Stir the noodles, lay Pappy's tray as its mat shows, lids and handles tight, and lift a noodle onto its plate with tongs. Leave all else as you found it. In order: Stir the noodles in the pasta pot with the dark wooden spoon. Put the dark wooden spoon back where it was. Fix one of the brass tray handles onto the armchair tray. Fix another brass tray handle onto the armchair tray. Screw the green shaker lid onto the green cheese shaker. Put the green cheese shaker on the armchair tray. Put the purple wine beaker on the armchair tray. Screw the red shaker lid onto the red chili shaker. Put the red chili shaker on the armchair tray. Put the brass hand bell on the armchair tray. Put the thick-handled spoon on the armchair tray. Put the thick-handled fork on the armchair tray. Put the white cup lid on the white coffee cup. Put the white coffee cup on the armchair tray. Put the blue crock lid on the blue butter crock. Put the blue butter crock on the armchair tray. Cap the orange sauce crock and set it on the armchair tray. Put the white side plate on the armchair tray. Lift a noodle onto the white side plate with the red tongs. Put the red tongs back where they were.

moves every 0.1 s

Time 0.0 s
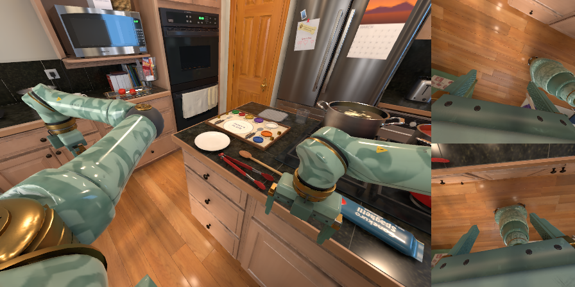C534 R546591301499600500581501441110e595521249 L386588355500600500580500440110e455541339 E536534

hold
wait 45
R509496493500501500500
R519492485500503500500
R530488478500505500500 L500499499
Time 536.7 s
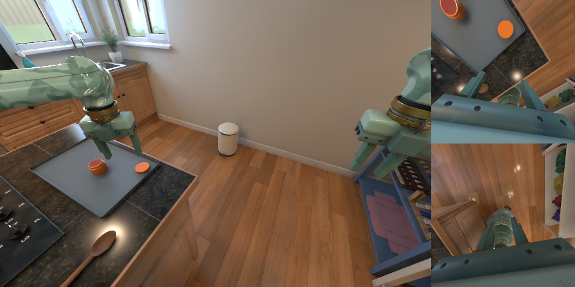C539 R582562306500600500589500455033e627511250 L433579336500600499598500518075e382519283 E506539

L487537531501480500500
L487537531501480501500
L488537531501481501500
L488537530501481500500
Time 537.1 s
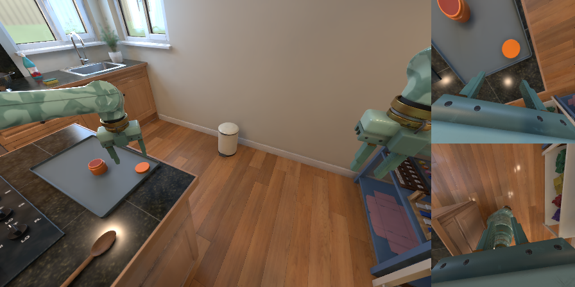C539 R582562306500600500589500455033e627511250 L428593348500600499591501541075e386526289 E506539

L488535529501482500500
L489531527501483500500
L492524521501487500500
L495515513501491500500
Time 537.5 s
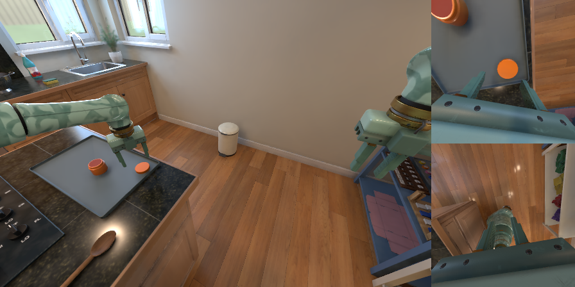C539 R582562306500600500589500455033e627511250 L424607359500600499578500563075e393532295 E506539

L498507506
L499502502
hold
hold
L503509502
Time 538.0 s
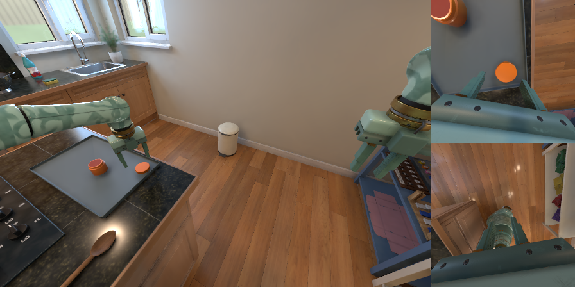C539 R582562306500600500589500455033e627511250 L424608360500600500577500564075e394534296 E506539

L505518505
L504522504
L502521502
L500518500
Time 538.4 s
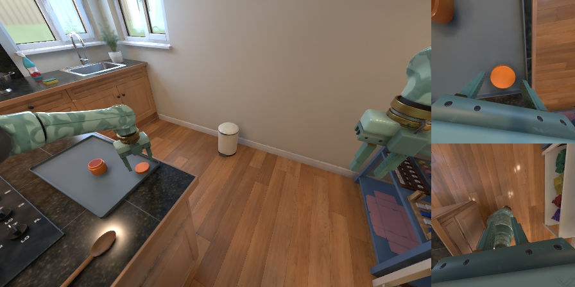C539 R582562306500600500589500455033e627511250 L425616362500600500577500564075e397538298 E506539

L500514499
L500507499
L500502499
hold
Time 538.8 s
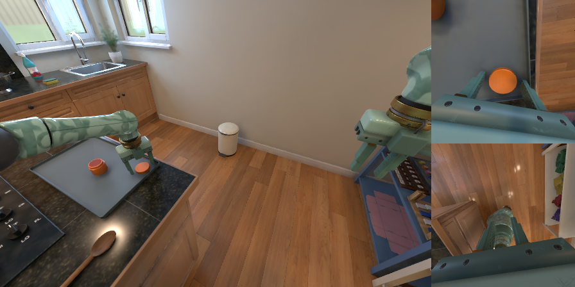C539 R582562306500600500589500455033e627511250 L425620362500600500577500564075e397540299 E506539

L500499500500500500460
L500499500500500500460
L500500500500500500460
L500500499500500500490
L500500499500500500490
L500500499500500500490
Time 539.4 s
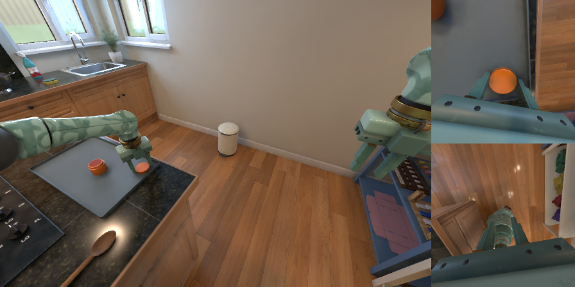C539 R582562306500600500589500455033e627511250 L425620361500600500577500564056e397540299 E506539

hold
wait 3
L500489500
L498478500500499500500e496485497
L490470499500495500500
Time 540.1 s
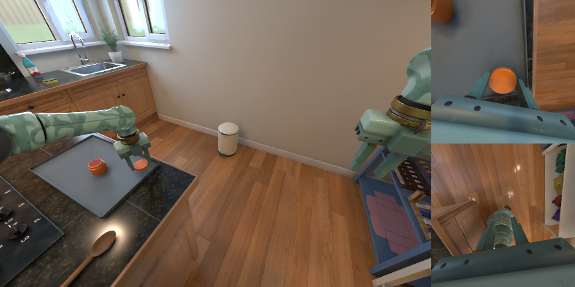C539 R582562306500600500589500455033e627511250 L425614362500600500576500565056e396538298 E506539

L479470498500491500500
L468477497500486500500
L460486497500483500500
L456492496500482500500
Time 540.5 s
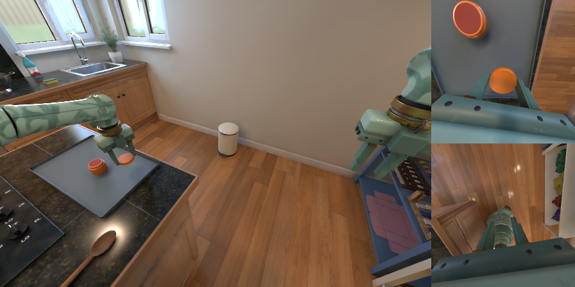C539 R582562306500600500589500455033e627511250 L410606361500600500561499580056e390533294 E506539

L456493496500482501500
L456494496500481501500
L456494497500481500500
L456495497500481500500
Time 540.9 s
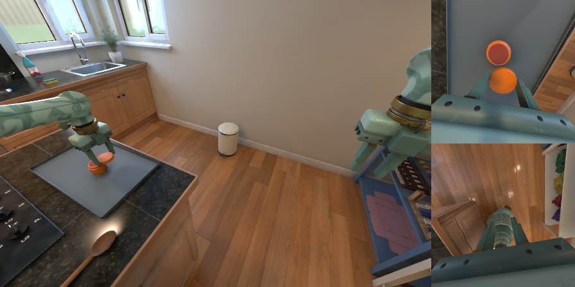C539 R582562306500600500589500455033e627511250 L392604360501600500537500593056e385533289 E506539

L457495496500482500500
L459495496500483501500
L463494497500484501500
L472496498500488501500e501499501
